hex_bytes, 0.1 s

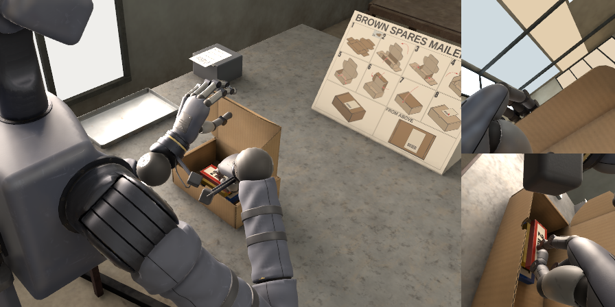R 32 793 888, 23 94 24, -50 -9 86, 0, tips 33 78 95, 29 110 121, 5 40 64, -10 37 59, -22 38 55. L 5 626 996, 71 11 70, -8 99 -7, 48, tips 15 -15 124, 21 -78 126, 4 -78 125, -12 -79 121, -28 -81 109. Base. Camera 1565, 1 61 79, 100 -1 0

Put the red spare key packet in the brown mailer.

800800800800800800FFF8008008008008008008008008008008008008008008007667E57C47AC83980B81D800800800800800800800800800800800800800800800800800800
